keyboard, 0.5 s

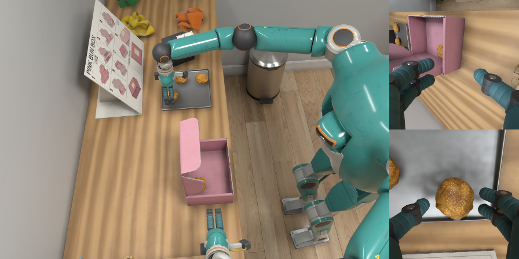R -159 1081 875, 1 100 1, 4 1 -100, 63, tips 0 -41 145, 12 40 147, -12 39 146. L 5 956 289, -4 71 71, 4 71 -70, 50, tips 0 34 146, 12 -33 147, -12 -33 147. Base. Camera 1115, -5 84 54, 100 5 0

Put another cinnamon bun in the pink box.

R> f6 x30 thumb 0 17 0 index 0 -17 0 middle 0 -17 0
